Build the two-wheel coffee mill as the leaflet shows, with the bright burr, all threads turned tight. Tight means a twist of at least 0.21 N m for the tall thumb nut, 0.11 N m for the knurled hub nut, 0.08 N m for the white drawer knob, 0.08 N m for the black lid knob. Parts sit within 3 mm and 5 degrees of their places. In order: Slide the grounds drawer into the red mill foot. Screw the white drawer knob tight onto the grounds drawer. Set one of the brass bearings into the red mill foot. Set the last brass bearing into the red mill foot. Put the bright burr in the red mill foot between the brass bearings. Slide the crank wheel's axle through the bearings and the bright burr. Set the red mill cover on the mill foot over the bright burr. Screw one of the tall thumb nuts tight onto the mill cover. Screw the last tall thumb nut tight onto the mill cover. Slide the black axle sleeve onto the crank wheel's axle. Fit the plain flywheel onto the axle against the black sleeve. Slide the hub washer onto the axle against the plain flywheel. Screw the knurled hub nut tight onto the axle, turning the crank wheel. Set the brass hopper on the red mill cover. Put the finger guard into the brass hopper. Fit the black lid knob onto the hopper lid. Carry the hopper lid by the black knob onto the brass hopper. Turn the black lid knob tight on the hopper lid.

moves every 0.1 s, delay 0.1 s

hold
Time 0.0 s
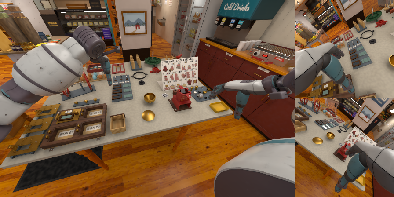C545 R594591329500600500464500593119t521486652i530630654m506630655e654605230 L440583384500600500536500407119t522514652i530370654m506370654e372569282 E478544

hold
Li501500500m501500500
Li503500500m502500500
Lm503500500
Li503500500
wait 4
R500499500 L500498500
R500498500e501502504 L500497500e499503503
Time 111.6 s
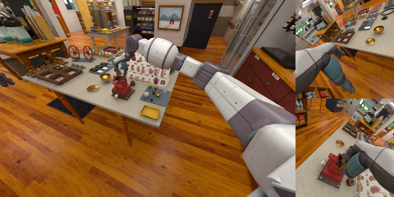C545 R455596416500600501409500541015t522542653i533577654m509578654e574563348 L350566328499600500552500414119t522514651i534370654m509370654e335557203 E478544

hold
hold
Rt502522493i499488496
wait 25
R500502499500499500500
R500503499
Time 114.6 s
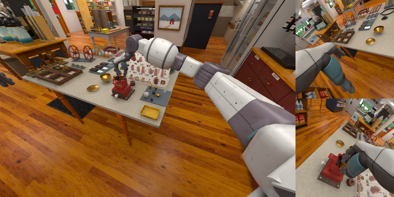C545 R455596416500600501409500541015t522542653i534577654m509578654e574563348 L350566328499600500552500414119t522514651i534370654m509370654e335557203 E478544

R500505499
R500505500
R500507499
R500506500
R500506500
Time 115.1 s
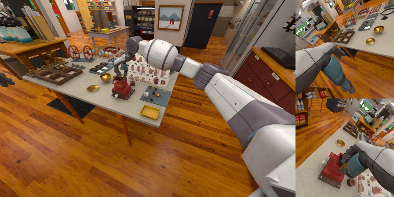C545 R454599415500600501408499540015t522542653i534577654m509578654e574565348 L350566328499600500552501414119t522514651i534370654m509370654e335557203 E478544

R500508500
R500500501
hold
hold
hold
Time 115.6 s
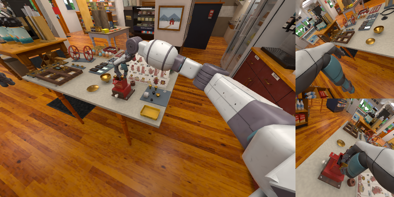C545 R454599415500600501408500540015t522542653i534577654m509578654e574565348 L350566328499600500552500414119t522514651i534370654m509370654e335557203 E478544

hold
R500500500
hold
hold
hold
hold
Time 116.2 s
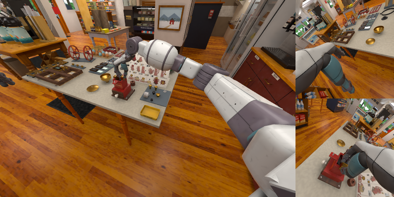C545 R454599415500600501408500540015t521542653i534577654m509578654e574565348 L350566328499600500552501414119t522514651i534370654m509370654e335557203 E478544

hold
R499501500
R498501500
Rt504522492m499490496
R500501500
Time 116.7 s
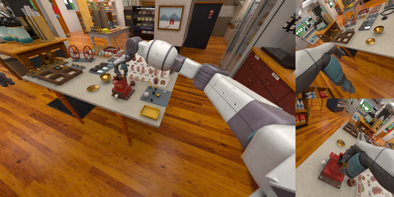C545 R454599415500600501408500540015t521542653i534577654m509578654e573565348 L350566328499600500552501414119t522514651i534370654m509370654e335557203 E478544

R501501500
R502501499
R503501499
hold
R501501500
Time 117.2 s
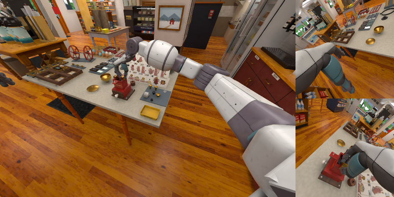C545 R455599415500600501408500540015t522542653i534577654m509578653e574565347 L350566328499600500552500414119t522514651i534370654m509370654e336557203 E478544

R499500501
R498500501
hold
hold
hold
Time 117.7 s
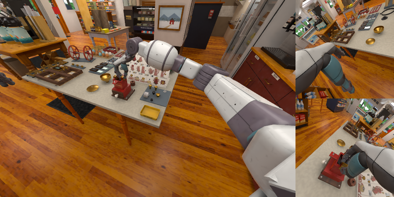C545 R455599415500600501408500540015t522542653i534577654m509578653e574565347 L350566328499600500552501414119t522514651i534370654m509370654e335557203 E478544

Rt502521493
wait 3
R500502500
R500504500
R500506500
R500507500
R500500501
R500499501
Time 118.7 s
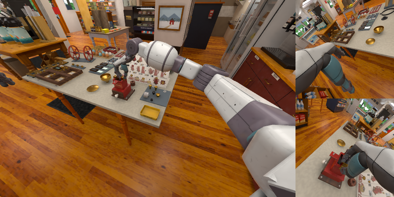C545 R454600416500600501408499540015t522542653i534577654m509577653e574566348 L350566328499600500552501414119t522514651i534370654m509370654e335557203 E478544

hold
hold
hold
hold
hold
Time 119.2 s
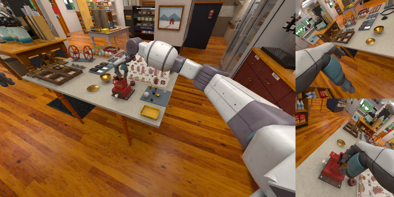C545 R455600415500600501408500540015t522542653i534577654m509578653e574566347 L350566328499600500552501414119t522514651i534370654m509370654e335557203 E478544

hold
hold
hold
R500501500
hold
hold
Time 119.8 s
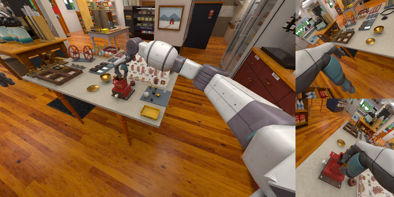C545 R455600415500600501408500540015t522542653i534577654m509578653e574566347 L350566328499600500552501414119t522514651i534370654m509370654e335557203 E478544

R500500501
R500500502
R501500503
Rt501522493i498487496m499491497
hold
